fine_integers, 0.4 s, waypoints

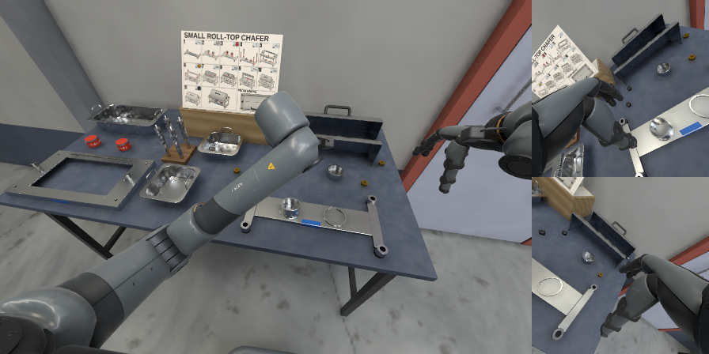R 521 -331 278, 1 1 -100, 100 0 1, 96, tips 17 -13 122, 29 106 123, 6 107 125, -13 40 67. L 554 2 227, 1 2 -100, -100 4 -1, 75, tips 17 -1 124, 28 -92 125, 6 -92 125, -13 -40 66. Base. Camera 129 7 604, 70 8 -71, 12 -99 0
52065,-33054,27802,-22213,-22189,-147,9600,1687,-1298,12184,2906,10603,12347,560,10709,12458,-1311,4037,6685,55415,182,22693,-21575,22535,57,7461,1702,-102,12385,2769,-9195,12477,560,-9230,12516,-1313,-4043,6628,0,0,0

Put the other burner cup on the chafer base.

52141,-32846,27832,-22213,-22235,-127,9600,1682,-1267,12195,2905,10593,12351,560,10697,12462,-1294,4056,6629,55568,602,22693,-21564,22638,-30,7428,1721,-182,12382,2737,-9200,12475,560,-9246,12517,-1321,-4042,6639,6,0,1938
